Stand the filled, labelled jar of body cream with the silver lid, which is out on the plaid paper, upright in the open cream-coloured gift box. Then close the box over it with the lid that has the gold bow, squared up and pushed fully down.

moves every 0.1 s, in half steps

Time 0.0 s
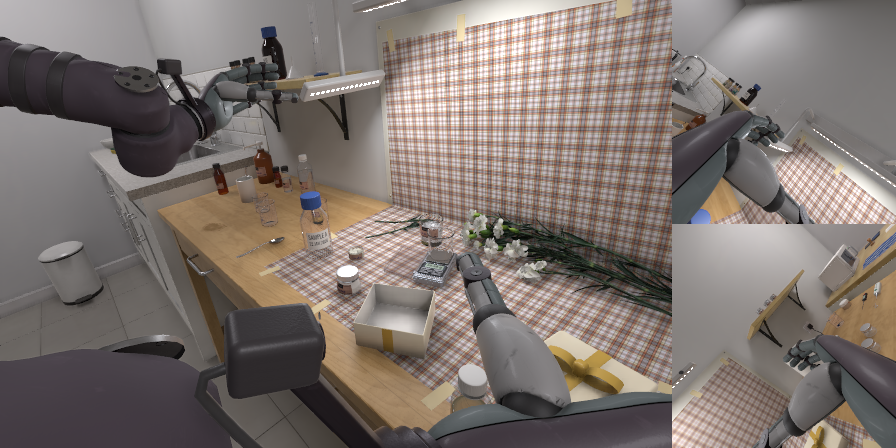C525 R533534294549498587587498451114t515476637i521609641m504609641r487610636l472611618e437478211 L473504414593502537534533412114t515524637i521391641m504391641r487390636l472389618e354478343

R499498499 L499498499
hold
Li501500500r500512501l500503502
Li502500500m501500500r501549491l498528508
Li502500500m502500500r502570464l501567494
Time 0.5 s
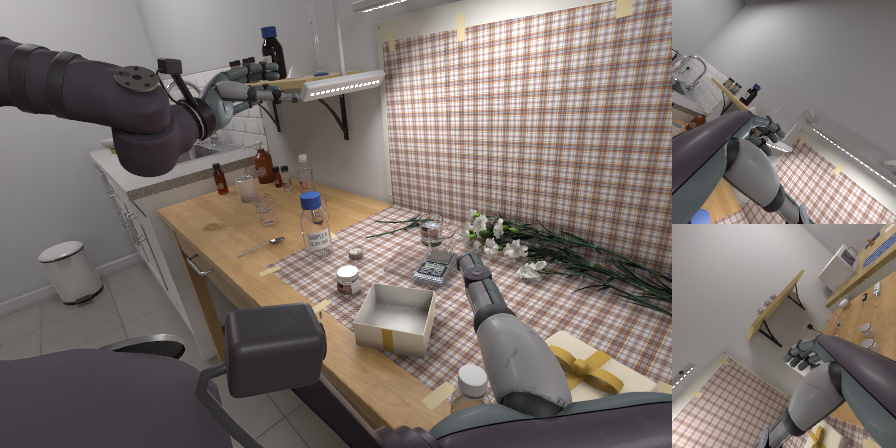C525 R533534294549498587587498451114t515476637i521609641m504609641r487610636l472611618e437478211 L474504414593502537534533412114t515524637i523391641m505391641r488427632l471410625e354478343

Lr503557438l505574459
Li501500500r502526453l506541441
Ll504510458
Lr501501492l502499484
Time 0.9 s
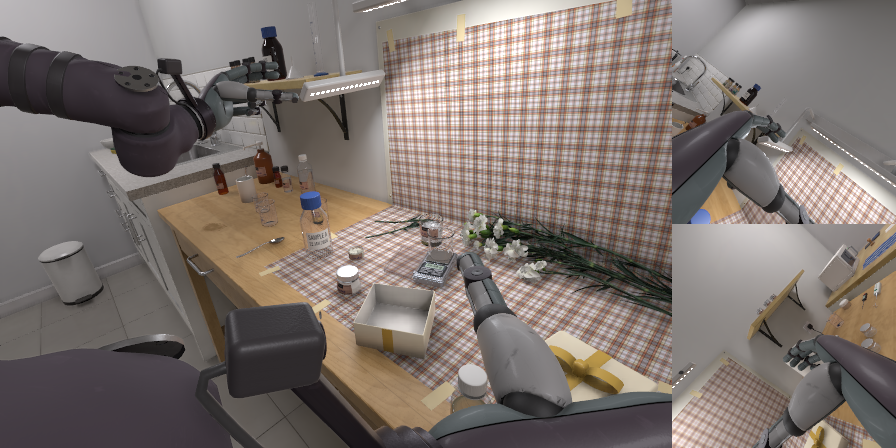C525 R533534294549498587587498451114t515476637i521609641m504609641r487610636l472611618e437478211 L474504414593502537534533412114t515525637i524391641m506391641r491469576l477469568e354478343

Lt500499500i500501500m500501500r500499494l501499494
L497508497499500501500t500495501i500502500m500503500r500499495l500499496
L500526494496498504500t500481506i499510502m500511501r500500496l500500497
L504552493493498510500t500495502i500505500m500505500r500500499l500500499
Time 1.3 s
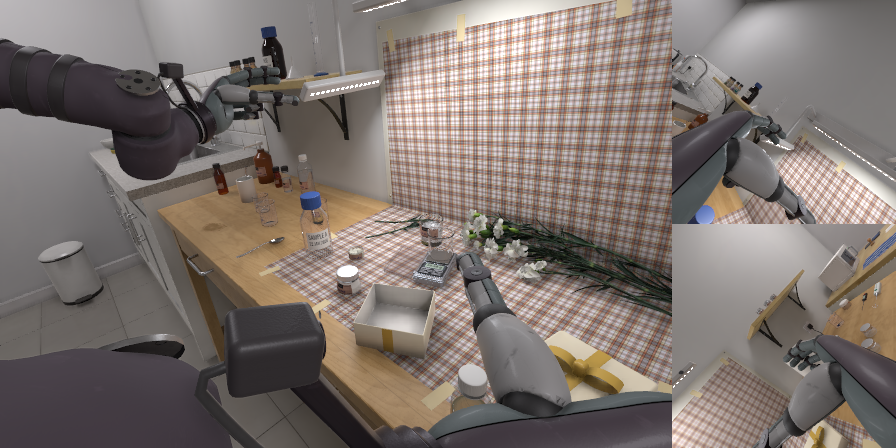C525 R533534294549498587587498451114t515476637i521609641m504609641r487610636l472611618e437478211 L474507413593504537534532412101t515513641i523397642m506398641r491468569l478469563e354478343

L509578489487496515500t500499500i500503499m500504500r500500501
L512596489480494522500t500503498i501501499m500502499
L514608486475494526500t500500501i501500500m500502500
L514608486472494529500t500489503i500506501m500507500r500499498l500499498
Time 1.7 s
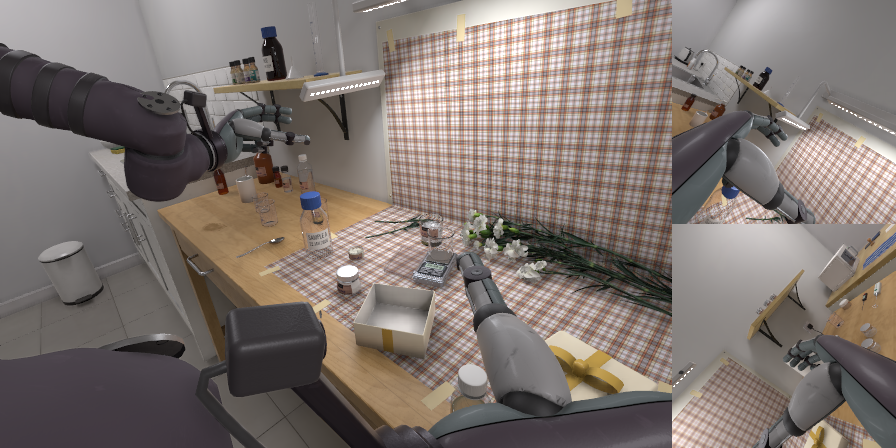C525 R533534294549498587587498451114t515476637i521609641m504609641r487610636l472611618e437478211 L476526412590521539533526409101t515515641i524399641m506401641r491468570l478468562e360478345

L513608485472494532500t500498499i500505500m500504500r501500500l500500501
L514604486472492532500t500501499m500504500r500500501l500500501
L513600488472492532500t500503497i500503499m500503500r500500501
L514600489472492532500t500498499i500504500m500504500
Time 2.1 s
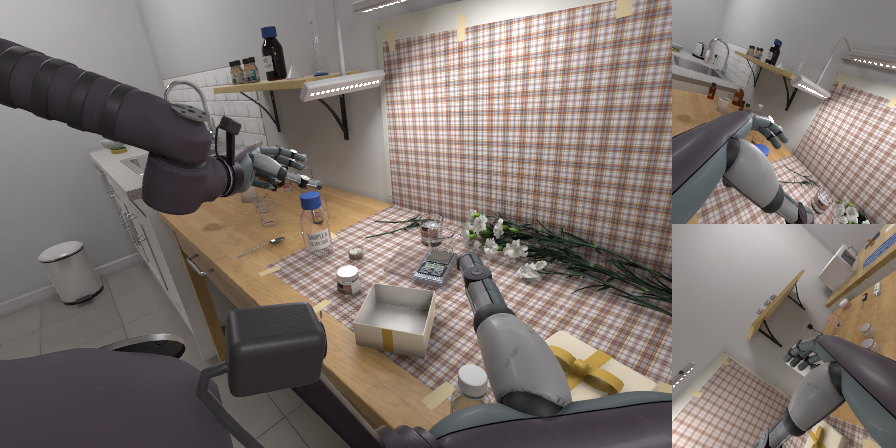C525 R533534294549498587587498451114t515476637i521609641m504609641r487610636l472611618e437478211 L478547410581545537533516407092t515512640i524405640m506407641r491468570l478468563e368478348

L514602489471494533500i500505500m500504500
L514604489472494532500t500495500i500505500m501504500
L514608489471492530500t499496500i500505500m501504500
L514610489474492528500t499496500
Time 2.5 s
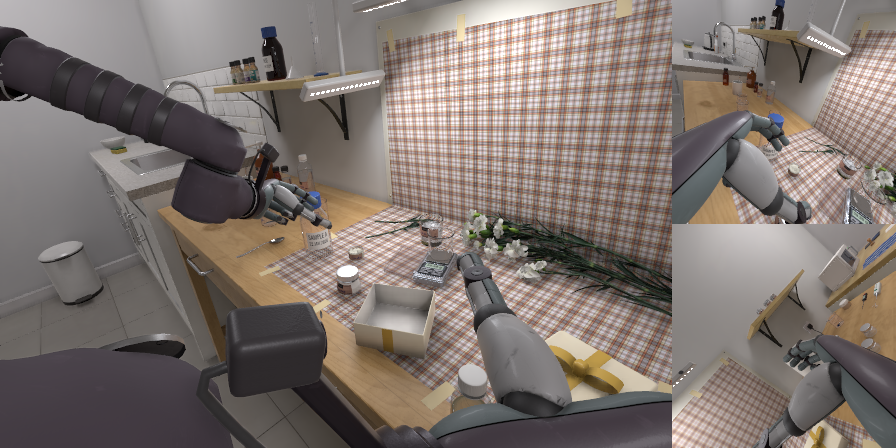C525 R533534294549498587587498451114t515476637i521609641m504609641r487610636l472611618e437478211 L481567407569566531536506407080t515507640i524412641m507412641r491468570l478468563e379480352

L514608489475494526500t500498500m500502500
L513594490481496521500t500490501i499506500m499506499r500500497l500500498
L510572493487498515500t500497501i500502500m500502500r500500499l500500499
L504544496493498510500t500501500i500498500m500498500r500500501l500500501
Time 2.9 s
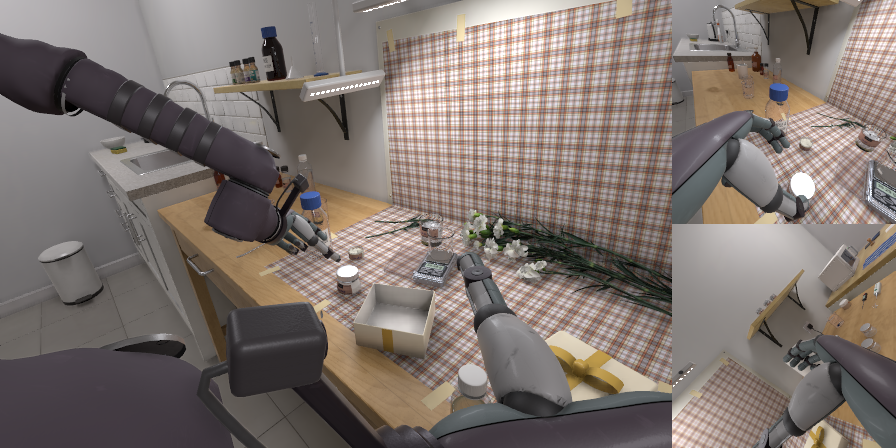C525 R533534294549498587587498451114t515476637i521609641m504609641r487610636l472611618e437478210 L483584406559577524538500407071t515501641i524415641m506415640r491468569l478468562e391485356

L500520497t500504499l500500501
Li500498500
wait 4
L499496499
L497494497
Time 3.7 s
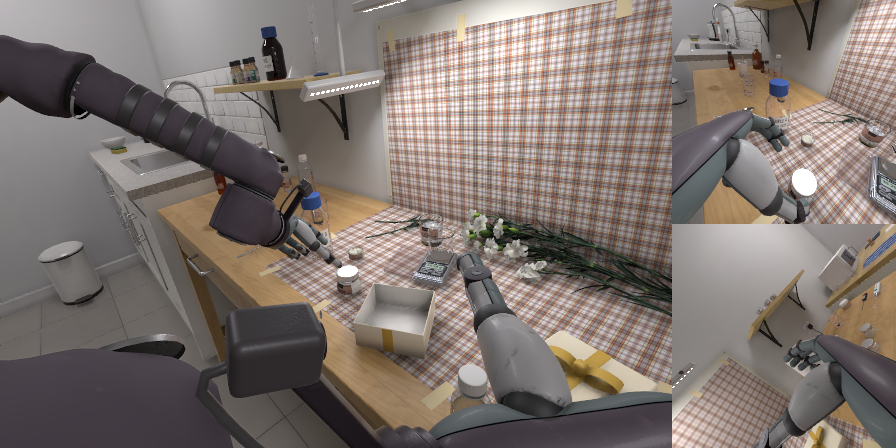C525 R533534294549498587587498451114t515476637i521609641m504609641r487610636l472611618e437478210 L483586406558578524538500408077t515504640i524412641m506412640r491468570l478468563e393486357

hold
hold
hold
L507512502t500495500i500505500m500504500
L513526505t500496500i500502500m500502500r500500499l500500499
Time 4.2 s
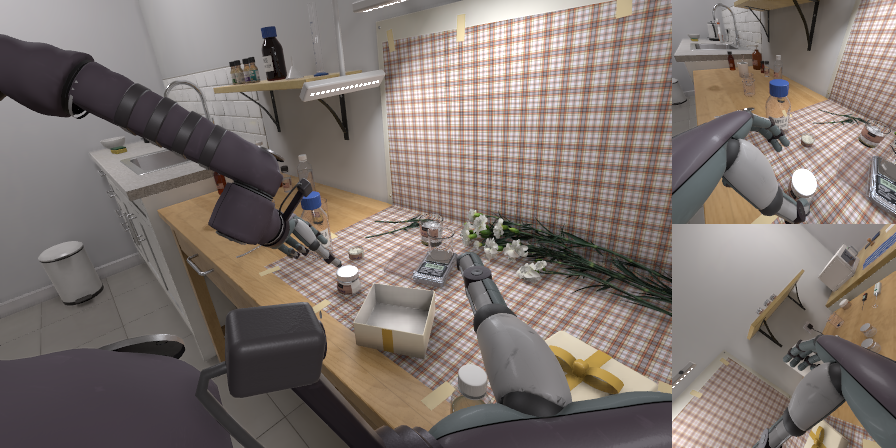C525 R533534294549498587587498451114t515476637i521609641m504609641r487610636l472611618e437478210 L483586405558578524538500408074t515503640i524414641m506413640r491468570l478468563e393486356

L524546508t500496500i500504500m500504500r500501500l501500500
L531558509t500497500m500502500l501500500
L529560511t500491500i500505499m500505499r500500497l500500498
L524554508t500499500i500501500m500501500r500499500l499500500
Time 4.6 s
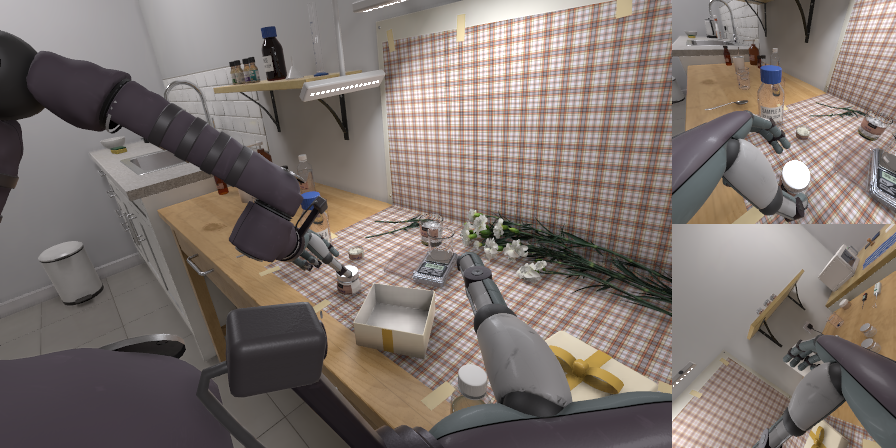C525 R533534294549498587587498451114t515476637i521609641m504609641r487610636l472611618e437478210 L488596407558578524538500408064t515497640i524418640m506418640r491468569l478468562e402491359

L514540506t500495500i500503500m500503500r500499499l499500499
L508530503t500499500i500505501m500504501r500500502l500500501
L503516503t500498500i500505500l500500501
Lt500498500i500505500m500505500
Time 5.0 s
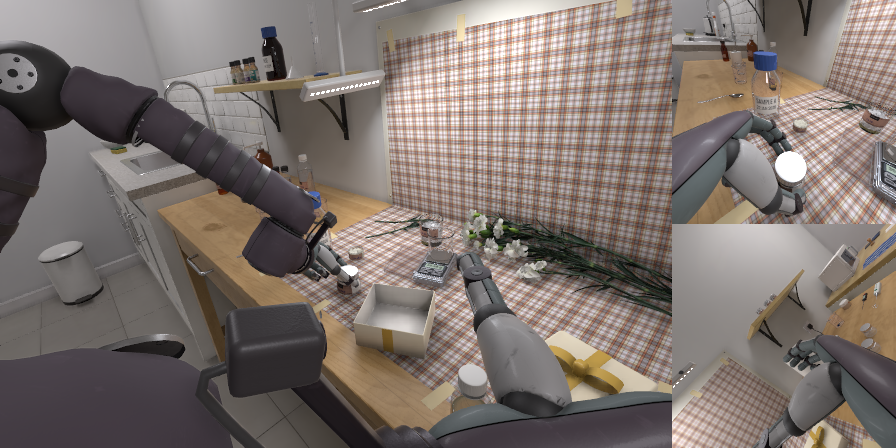C525 R533534294549498587587498451114t515476637i521609641m504609641r487610636l472611618e437478210 L491602408558578524538500408055t515493640i524423641m506422641r491468570l478468562e408494360

L500500500i500506500m500505500
L499500499t500498500m500505500
Lt500498500i500505500m500505500
Lt500497500i500506500m500505500
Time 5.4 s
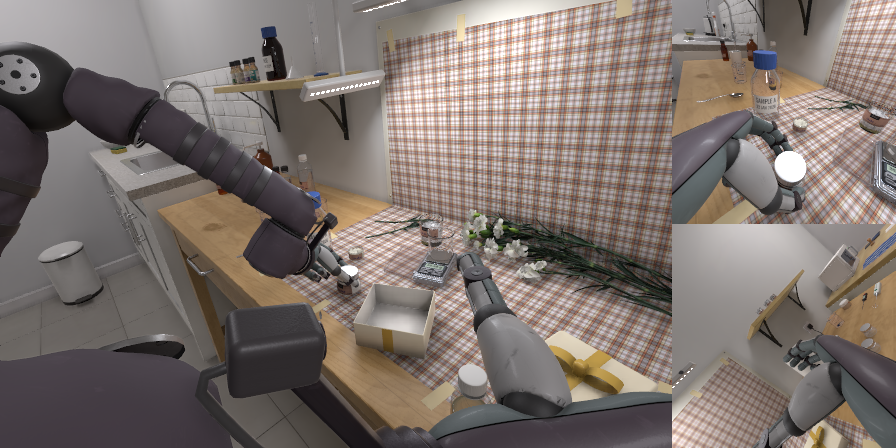C525 R533534294549498587587498451114t515476637i521609641m504609641r487610636l472611618e437478210 L491602408558578524538500408046t515490640i524430641m506428641r491468570l478468563e408494360

Lt500497500i500506500m500505500
Lt500501500i500501500m500505500
Lm500505500
Lt500495499i500504499m500501499r500500499
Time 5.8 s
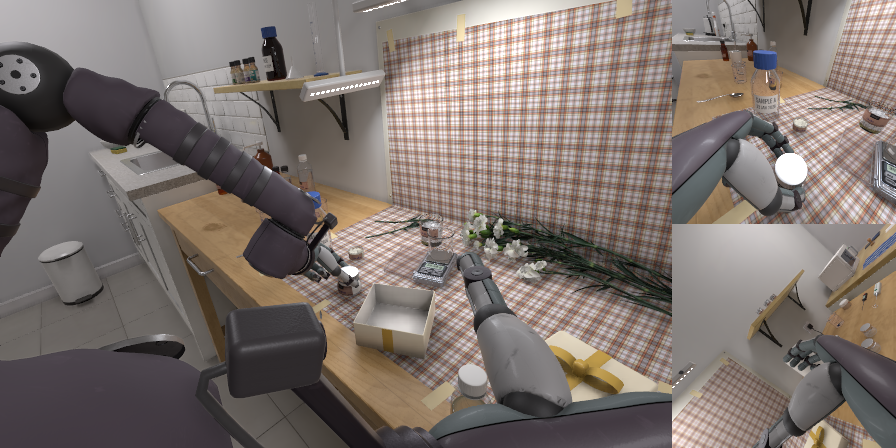C525 R533534294549498587587498451114t515476637i521609641m504609641r487610636l472611618e437478210 L491602408558578524538500408043t515491640i524433641m506434641r491468570l478468563e408494360

Lt500487498i499507498m500502498r500499497l500500497
Lt501482498i499509498m500505498r500500496
Lm500507497r500500496l500499497
L499488499t501484498i499511497m500509497r500499496l500499497
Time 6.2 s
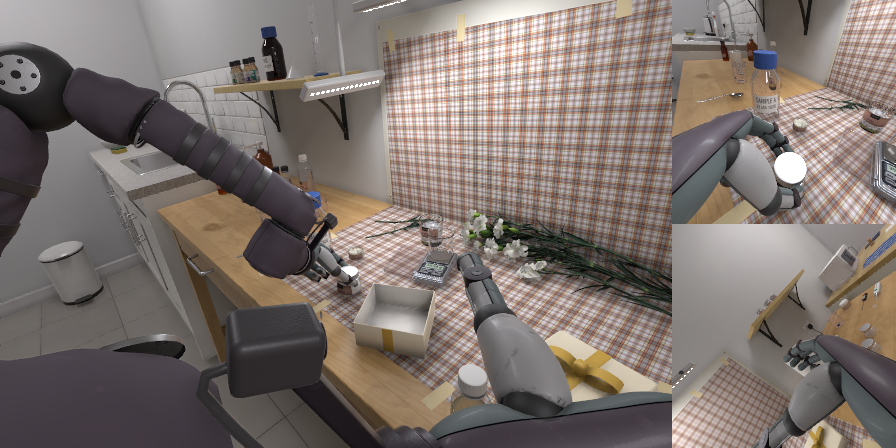C525 R533534294549498587587498451114t515476637i521609641m504609641r487610636l472611618e437478210 L491602408558578524538500408039t515488639i524434641m507433640r491468566l478468559e408494360

L500472497r500499496l500499497
L503450492m499507498r500499497l500499497
L506430489500502500500t501489499i499508498m499505499r500499497l500499497
L516420474500504500500t501487499i498508498r500499497l500499497
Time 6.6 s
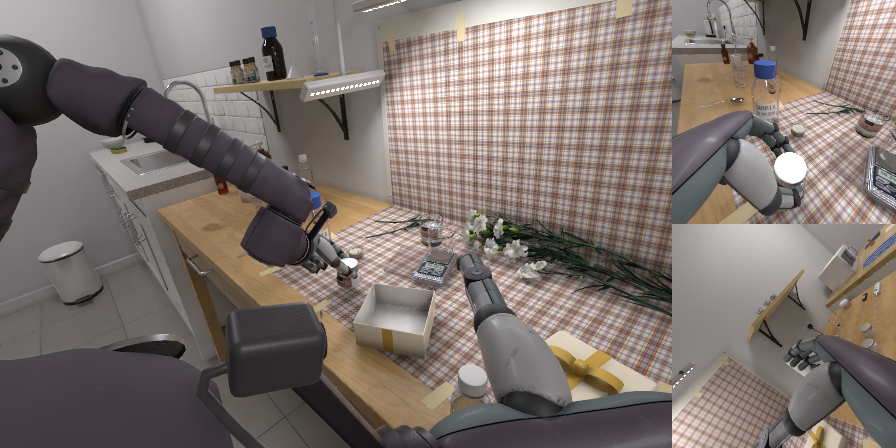C525 R533534294549498587587498451114t515476637i521609641m504609641r487610636l472611618e437478210 L491595407558578524538500407039t515488639i524434641m506434640r491466562l478466555e404491359

L529418455499506501500t502486498i498509497m500507498r500499497l500499497
L545436432498508504500t502483498i498510497r500499497
L557462418498510504500r500498498l499499499
L564484408498512504500
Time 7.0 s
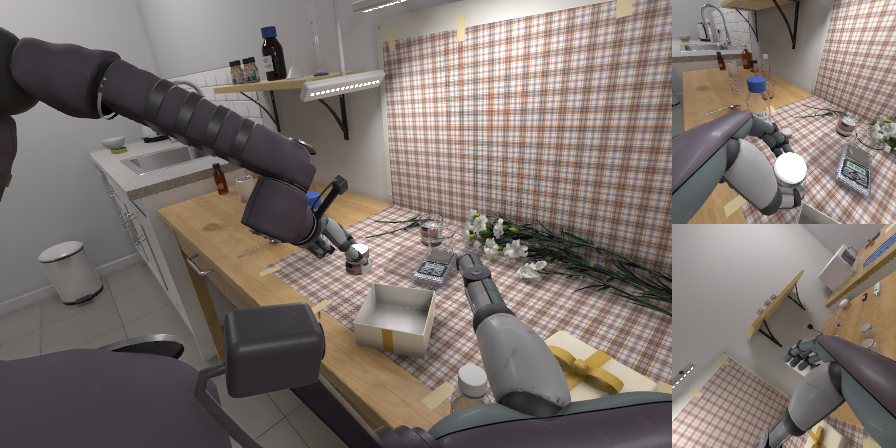C525 R533534294549498587587498451114t515476637i521609641m504609641r487610636l472611618e437478210 L499584397558579521534500406039t515488640i523434641m506435640r491464558l477465552e402488355

L565498405500510503500
L563504407499510501500
L560508409499508501500
L548508426499506501500
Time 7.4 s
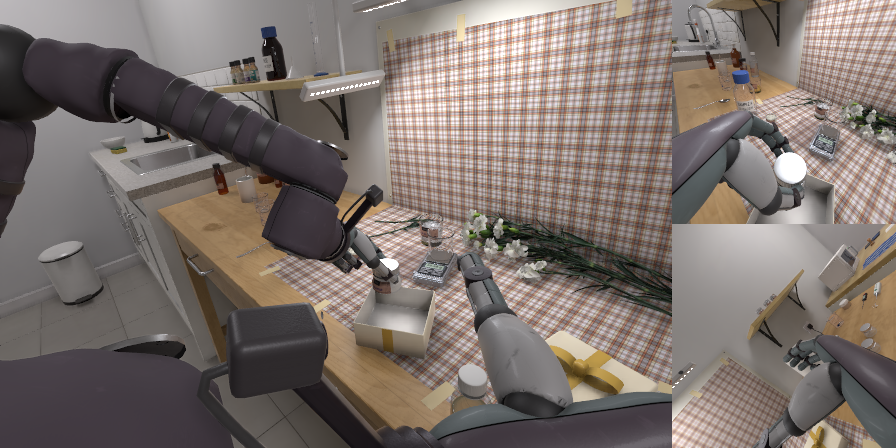C525 R533534294549498587587498451114t515476637i521609641m504609641r487610636l472611618e437478210 L511584380557580517528500404039t515488640i523434641m506434640r491463557l477465552e411491352

L537508446499504501500
L521506467
L507502485500502500500
L500498494
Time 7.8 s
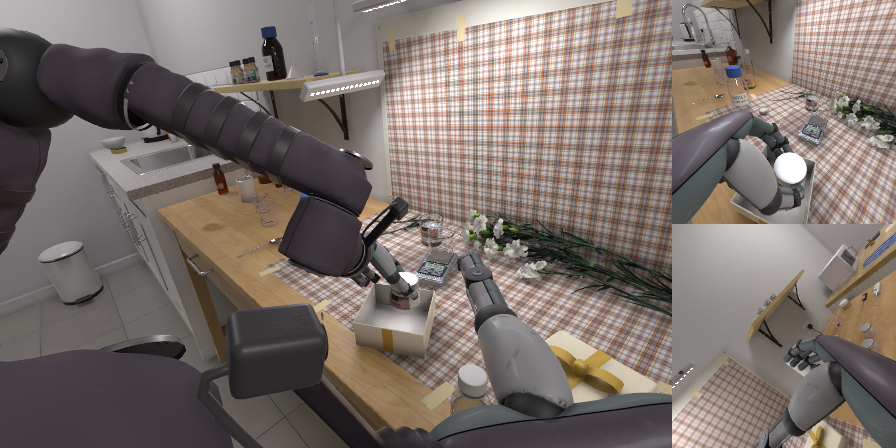C525 R533534294549498587587498451114t515476637i521609641m504609641r487610636l472611618e437478210 L516586372557581515526500403039t515488640i523434641m506434640r491463557l477465552e416493349

hold
hold
L499514501
L499530501
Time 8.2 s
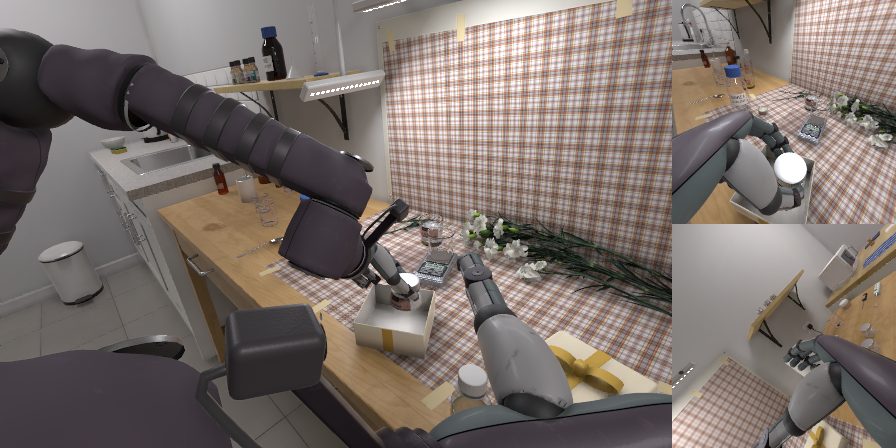C525 R533534294549498587587498451114t515476637i521609641m504609641r487610636l472611618e437478210 L516587372557581515526500403039t515488640i523434641m506434640r491463557l477465552e416493349

L496550501
L497558500
L497554500
L497544500
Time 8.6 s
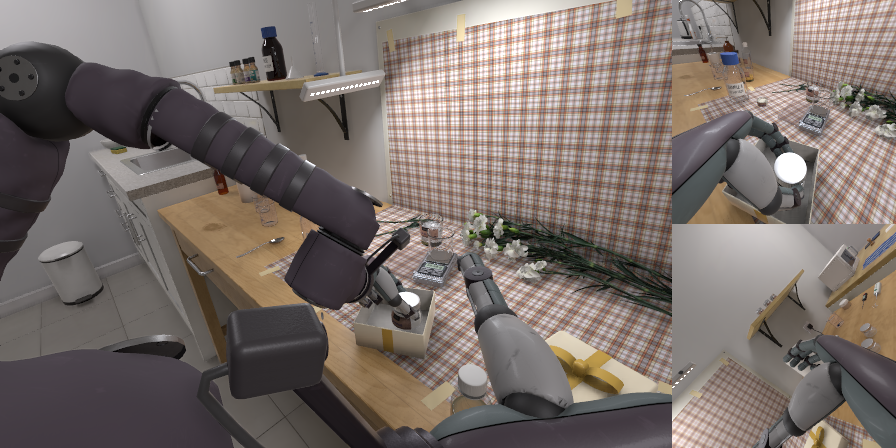C525 R533534294549498587587498451114t515476637i521609641m504609641r487610636l472611618e437478210 L516597372557581515526500403039t515488640i523434641m506434640r491463557l477465552e421497349

L497530500
L497522500
L497512500
hold
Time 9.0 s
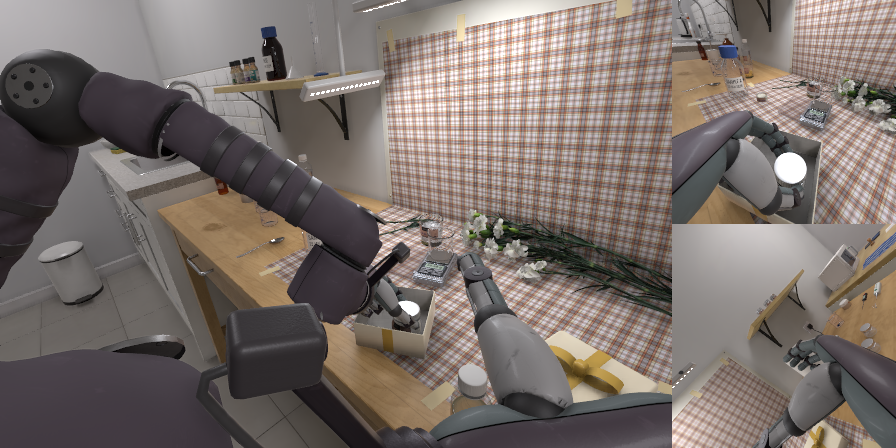C525 R533534294549498587587498451114t515476637i521609641m504609641r487610636l472611618e437478210 L516601372557581515526500403039t515488640i523434641m506434640r491463557l477465552e423499349

Lt500484497
hold
hold
Lt501490499i500506498m500504498
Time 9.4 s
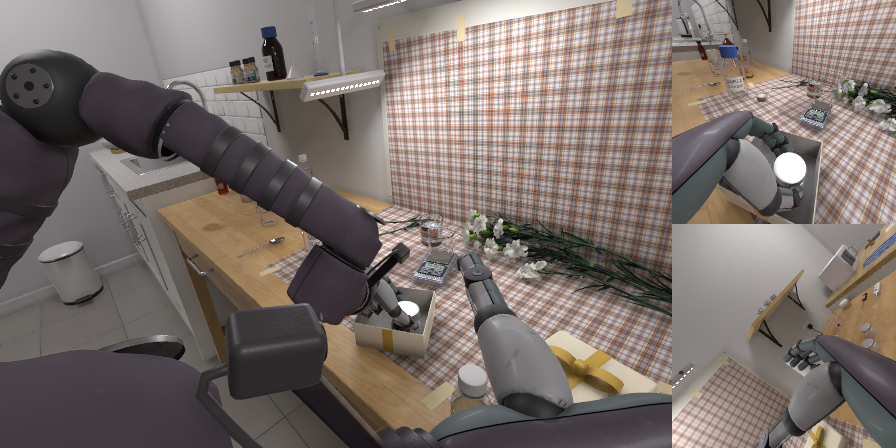C525 R533534294549498587587498451114t515476637i521609641m504609641r487610636l472611618e437478210 L516601372557581515526500403038t515488639i523434641m506434640r491463557l477465552e424499349

Lt501498500i500501500m500501500
Lt500502500i500498500m500498500
Lt500504500i499496500m500496500
Lt500507500i500490500m500490500r500501502l500501502
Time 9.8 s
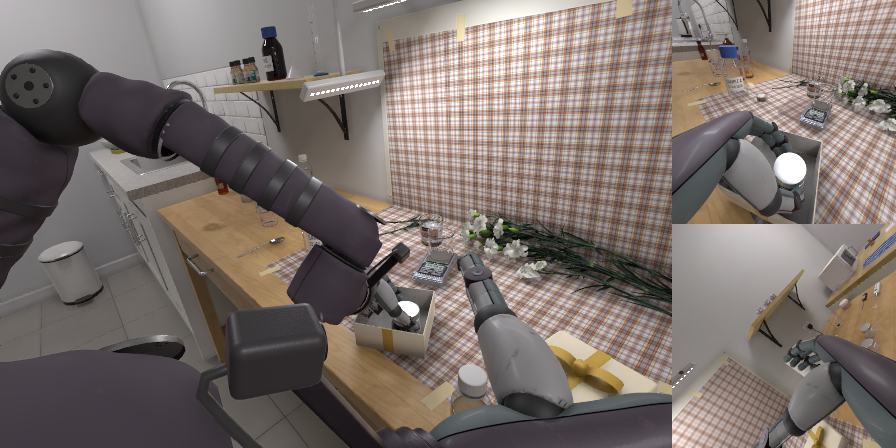C525 R533534294549498587587498451114t515476637i521609641m504609641r487610636l472611618e437478210 L516601372557581515526500403046t515492639i523430641m506431641r491463558l477465552e423499349

Lt500508500i500489500m500489500r500502506l501502505
Lt500502500i500493500m500493500r500502506l501502505
Lt500498500r500501507l501501506
Lr500502506l500501505
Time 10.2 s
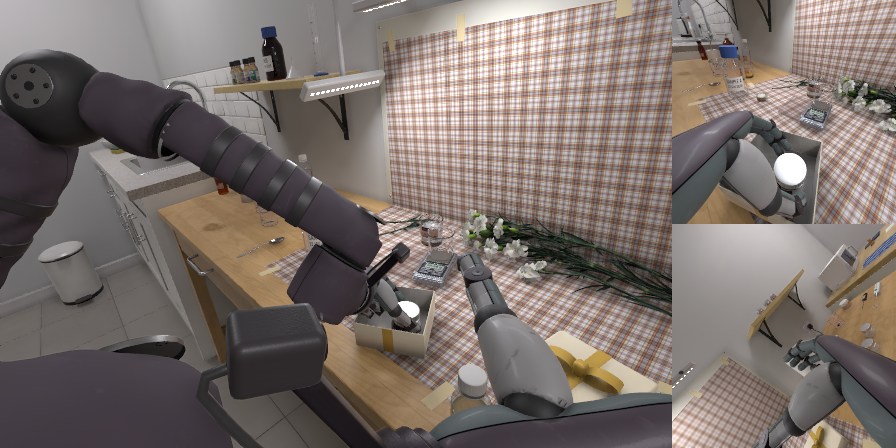C525 R533534294549498587587498451114t515476637i521609641m504609641r487610636l472611618e437478210 L516601372557581515526500403058t515495639i523421641m506422641r491466566l478467559e423499349

Lr500502505l500501504
hold
Ll500501502
Lr500500501
Ll500500501
hold
hold
L499500501
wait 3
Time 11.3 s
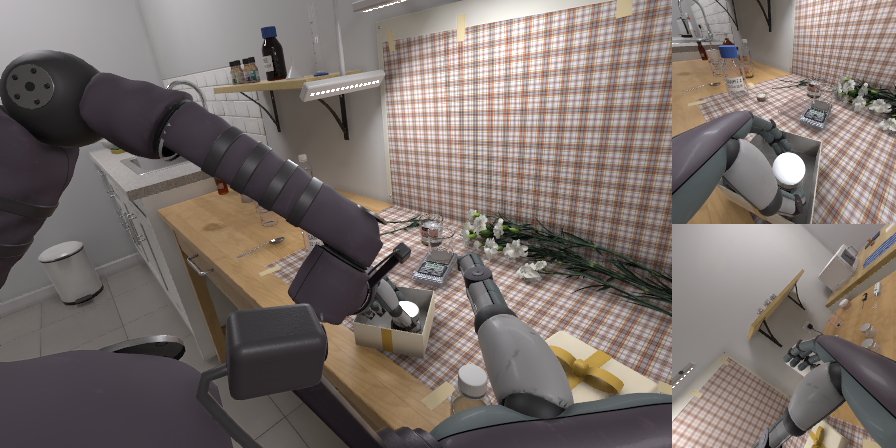C525 R533534294549498587587498451114t515476637i521609641m504609641r487610636l472611618e437478210 L516601372557581515526500403058t515494639i523421641m506422641r491468570l478469563e424499349

L497482500l500499500
L497462500500502500500
L497434500500510500500
L501420499500518500500
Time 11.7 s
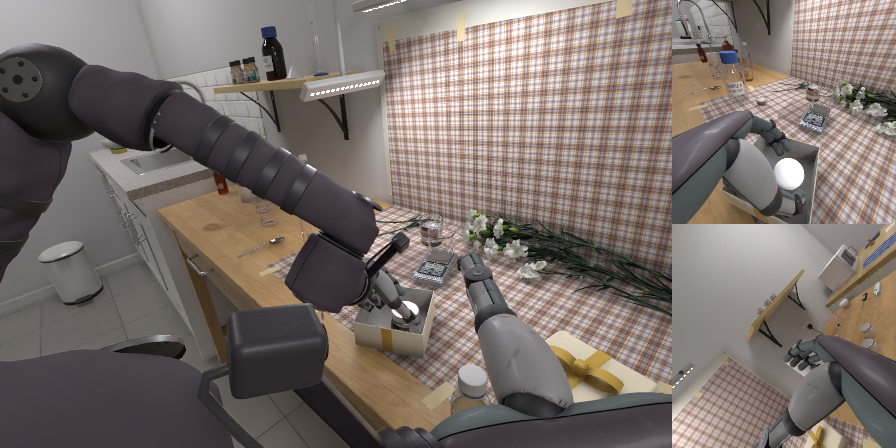C525 R533534294549498587587498451114t515476637i521609641m504609641r487610636l472611618e437478210 L516596372557581514524500403058t515494639i523421641m506422641r491468570l478468563e420496350

L513418493500530500500l500501499
L527430485500538500500
L543454476500542500500
L552476470499542499500t500496501i500505500m500505500
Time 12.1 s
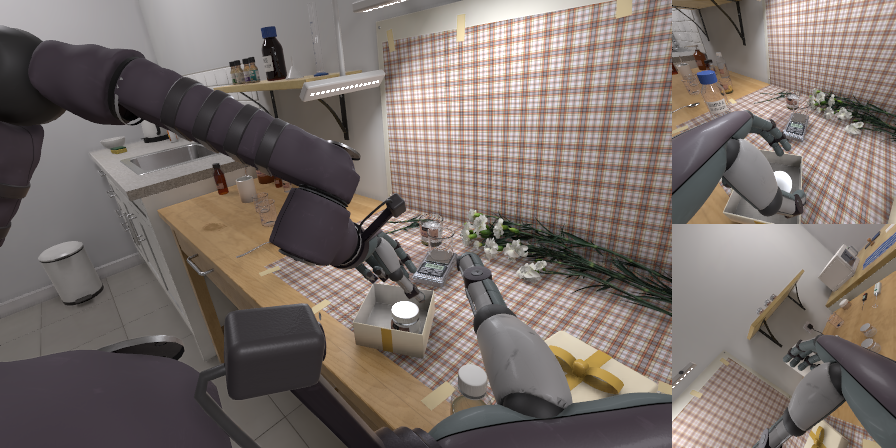C525 R533534294549498587587498451114t515476637i521609641m504609641r487610636l472611618e437478210 L520583369558581502503500400058t515494639i523421641m506422641r491468570l478469562e412492352

L556492469500542497500t500496501
L554500470500542497500t500497500i500506500m500505500
L553502472500542500500t500498500i500504500m500504500
L552504470500544500500i500504500m500504500
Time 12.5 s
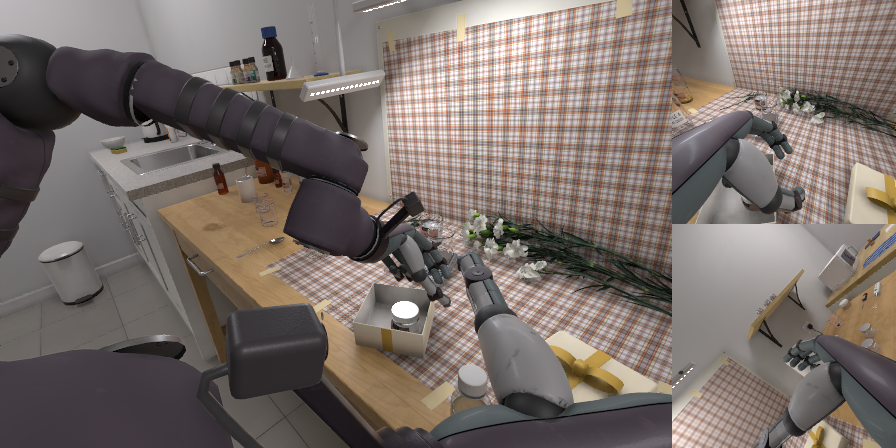C525 R533534294549498587587498451114t515476637i521609641m504609641r487610636l472611618e437478210 L531583363557581487477500403047t515490640i523428641m506428641r491468570l478469562e414494354

L552502470499544499500t500498500
L552504470499544499500t500497500
L553504472499542499500t500496500
L553504472500542500500t500497499i500502499m500502499r500500499
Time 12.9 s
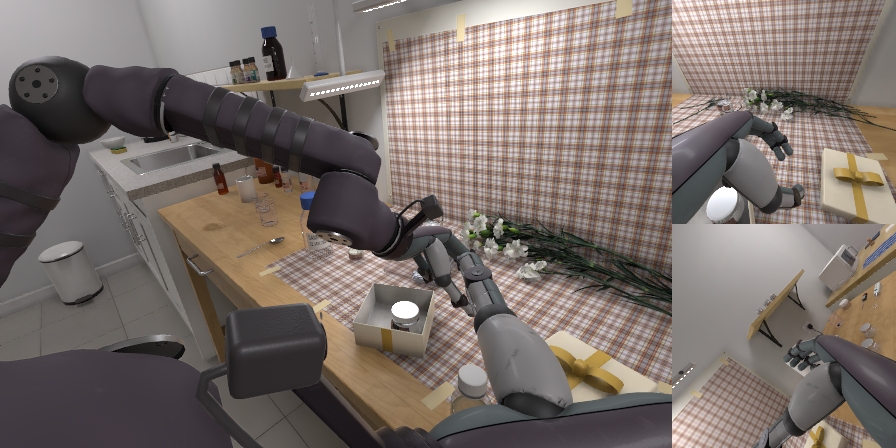C525 R533534294549498587587498451114t515476637i521609641m504609641r487610636l472611618e437478210 L540584357551581471451500413041t515487640i523431641m506431641r491468570l478469562e418500360

L554504470499542499500i500500499m500500499r500501500
L556504469499542499500i500499500m500499500
L559504469499542499500
L562504466500542497500r500499500
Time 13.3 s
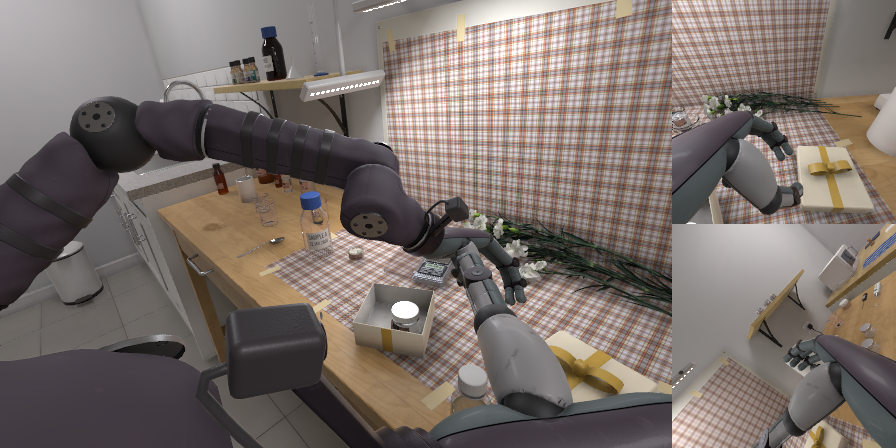C525 R533534294549498587587498451114t515476637i521609641m504609641r487610636l472611618e437478210 L551585350541582459430500429040t515485639i523430641m506430640r491469570l478469562e423514370

L566504465499542499500
L565504463499540499500
L556504469499532499500
L543504473500522497500
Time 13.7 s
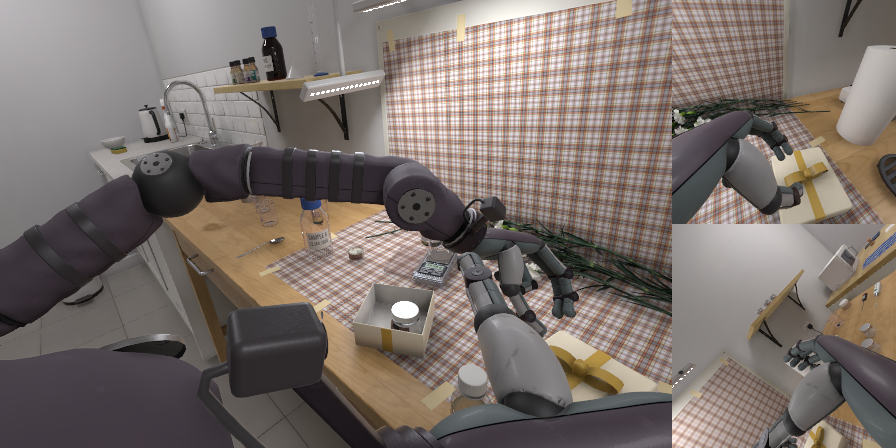C525 R533534294549498587587498451114t515476637i521609641m504609641r487610636l472611618e437478210 L562586344530581450415499448040t515485639i523430641m506430640r491467570l478469562e432534373

L524502482500512497500
hold
hold
hold
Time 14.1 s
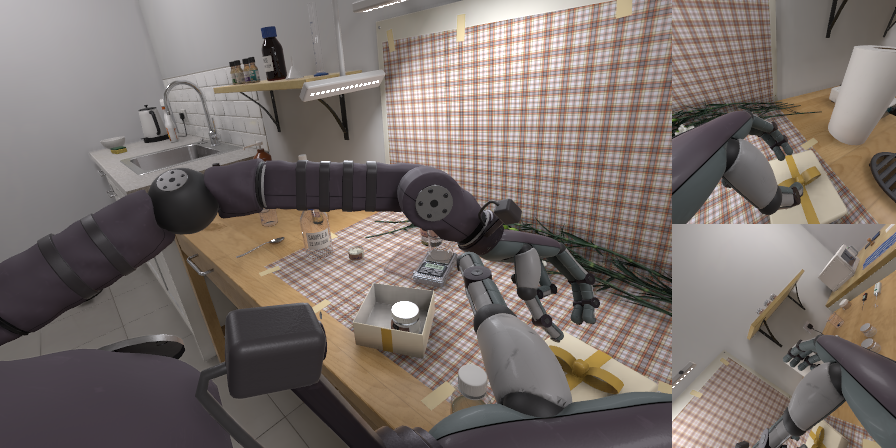C525 R533534294549498587587498451114t515476637i521609641m504609641r487610636l472611618e437478210 L565586341528581449412500452040t515485639i523430641m506430640r491467570l478469562e436539372

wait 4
L497498497
hold
hold
L499496499
hold
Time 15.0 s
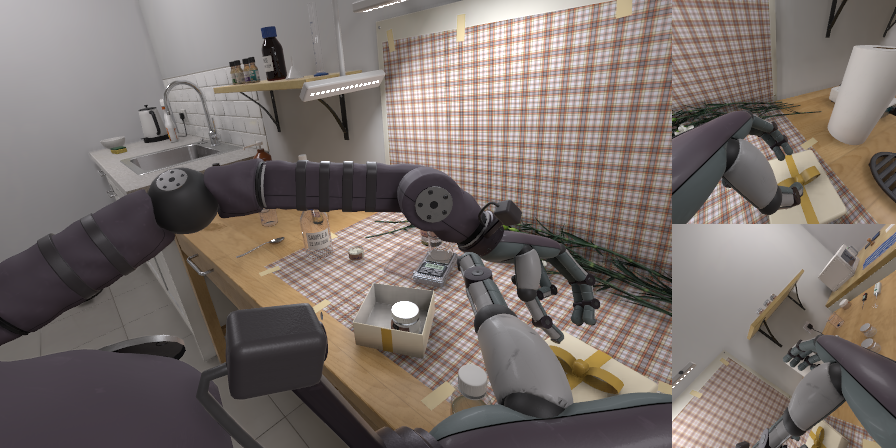C525 R533534294549498587587498451114t515476637i521609641m504609641r487610636l472611618e437478210 L565586341528581449412500452040t515485639i523430641m506430640r491467570l478469562e436538372

L499500499t500497501i500504500m500504500
L502510496t500496500i500503499m500502499r500500499
L503522492t500497500i500503500m500503500r500501500
L507538485t500495499i500503499m500502499r500500499
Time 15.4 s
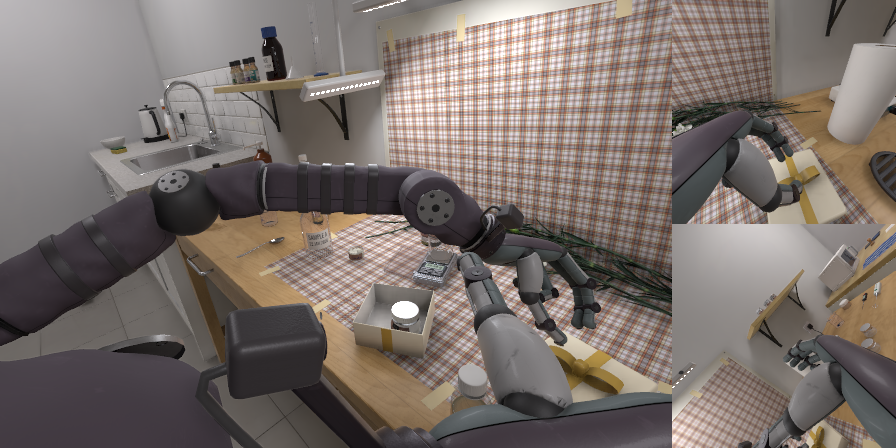C525 R533534294549498587587498451114t515476637i521609641m504609641r487610636l472611618e437478210 L566588340528581449412500452034t515482639i523433640m506433640r491468570l478469562e436539371

L509550480t500501500i500499500m500499500r500500501
L509550480t500494500i500502500m500502500r500500499l500499499
L507544485t499497501i500503501m500503501r500500501l500500501
L504532490m500504501l500500501
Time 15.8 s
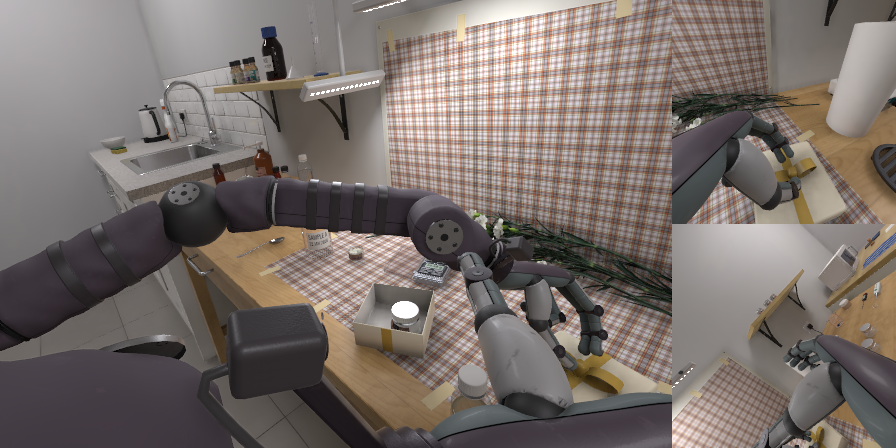C525 R533534294549498587587498451114t515476637i521609641m504609641r487610636l472611618e437478210 L568597337528581448412500452027t515477639i523436640m506435640r491468569l478468562e439544370

L502526493t500497500i500505500m500504500
L502514496t500495500i500505500m500505500
L500506497500500500500i500505500m500505500
Lt500496500i500505500m500504500
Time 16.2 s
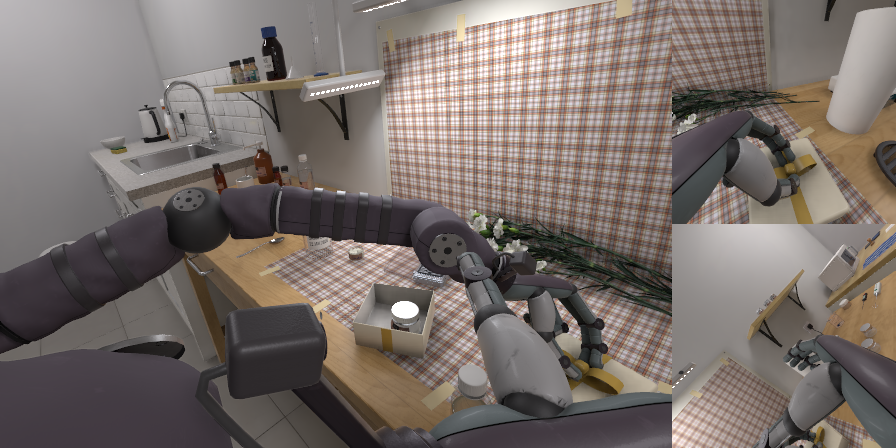C525 R533534294549498587587498451114t515476637i521609641m504609641r487610636l472611618e437478210 L568600336528581449412500452017t515474640i523442641m506441640r491468570l478468563e440546369

Lt500501500i500505500m500504501
Li500501500m500504501
Lm500505500
Lm500505500
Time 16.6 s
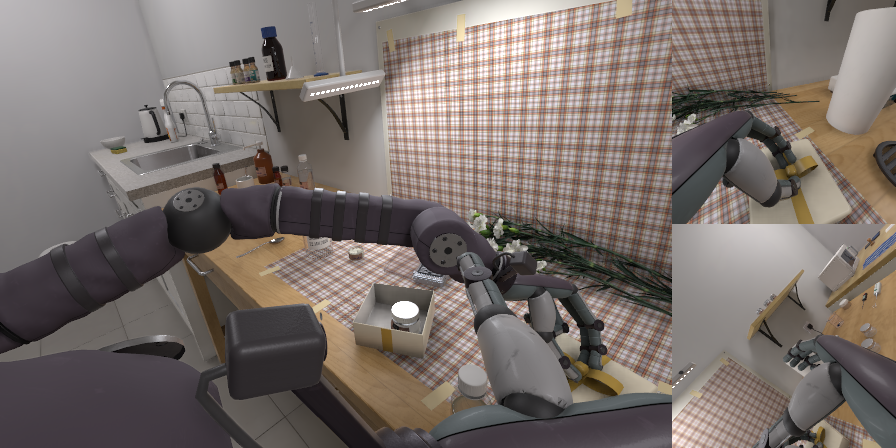C525 R533534294549498587587498451114t515476637i521609641m504609641r487610636l472611618e437478210 L568600336528581448412500452016t515476640i524445641m507446641r491468570l478468563e440546369

Lm500505500
Lm500505500
Lt500494499i500502500m500501500
Lt500486497i499505498m499503498r500500497l500499498
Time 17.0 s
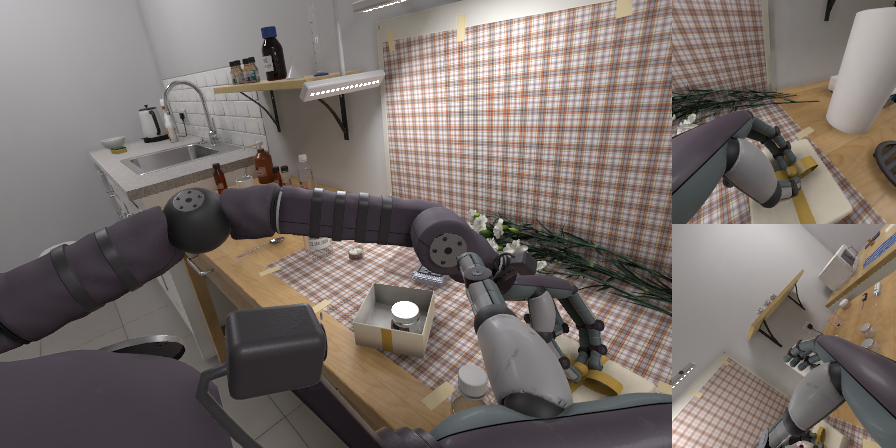C525 R533534294549498587587498451114t515476637i521609641m504609641r487610636l472611618e437478210 L568600336528581448412500452015t515477640i524445641m507450641r491468570l478468563e440546369

L496500498t501480495i499508497m499506497r500500496l500500497
L493488501t501479494i499508497m499508496l500500497
L491470503i499508497m499509496r500500496l500499497
L487442507500498500500t501483495i498507497m500508496l500499497e489462503
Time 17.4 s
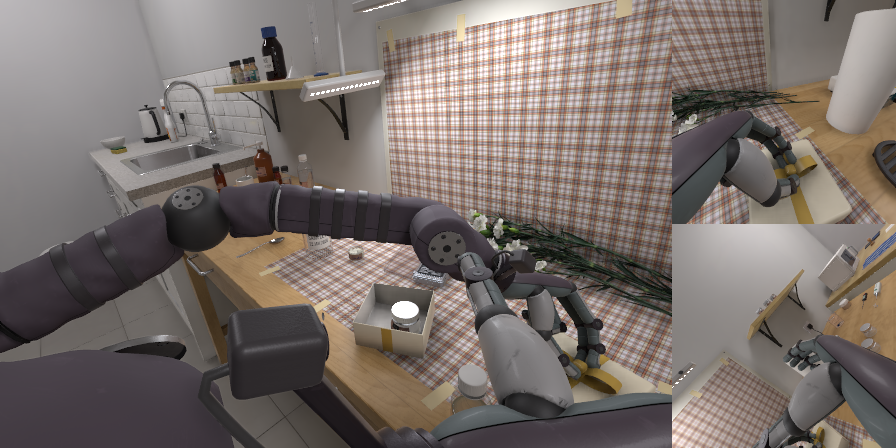C525 R533534294549498587587498451114t515476637i521609641m504609641r487610636l472611618e437478210 L568599336528581449412500452011t515473640i524447640m506448641r491468566l478468559e439545369

R496498498 L481422512500496500500t501487497i499505498m500508496r500499497l500499497e480446505
L461412523500488500500r500499497l500499497
L443416535500480500500r500499497l500499497
L421438550500472500500r500499497l500499497
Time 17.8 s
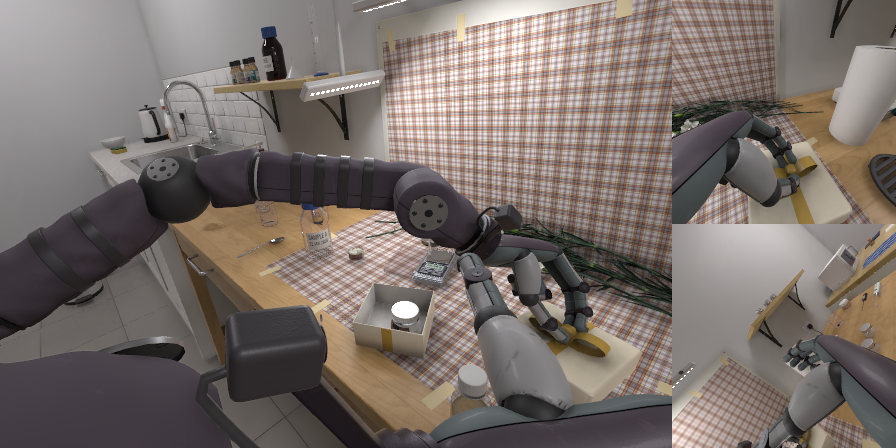C525 R533534294549498587587498451114t515476637i521609641m504609641r487610636l472611618e437478210 L562585340532581451416500446011t515474640i524447640m507448641r491467561l478466555e433531372

L405466560499468501500t501485496i498506497m499509495r500499497l500499497
L397488565499464501500t501483496i498507498m499510495
L395498567500462500500t501481495i498508497m499511494r500498498l499499499
L395500564501462501500
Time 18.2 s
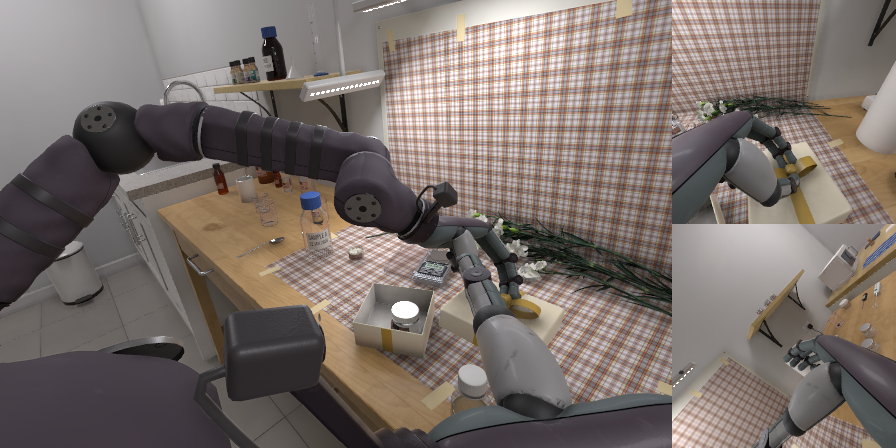C525 R533534294549498587587498451114t515476637i521609641m504609641r487610636l472611618e437478210 L545581352542581458429500429011t515473640i523447641m506449641r491465558l477465552e417511372

L395500564501462501500e432408455
L397502565500464503500t501482495e436422453
L397504565499464501500e442436459
L401508564500468500500
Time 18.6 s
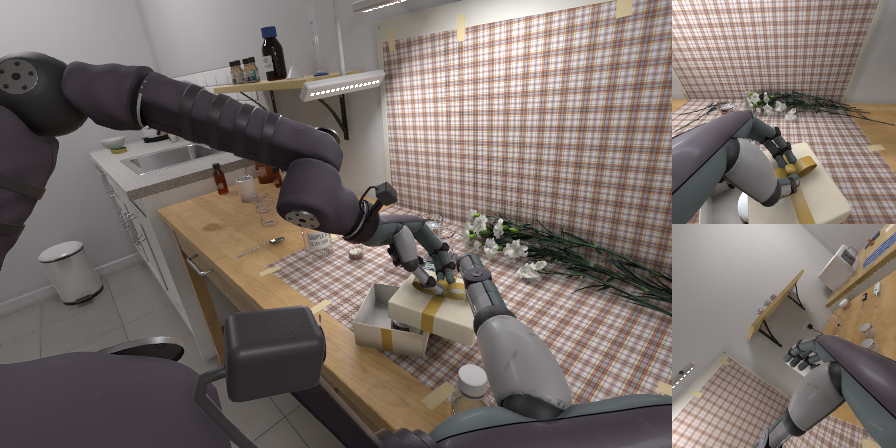C525 R533534294549498587587498451114t515476637i521609641m504609641r487610636l472611618e437478210 L527581365550581469448500415011t515473640i523447640m506449641r491464558l477465552e404495364

L408508557501472501500
L425508546501480501500
L447506534501486501500
L470504518
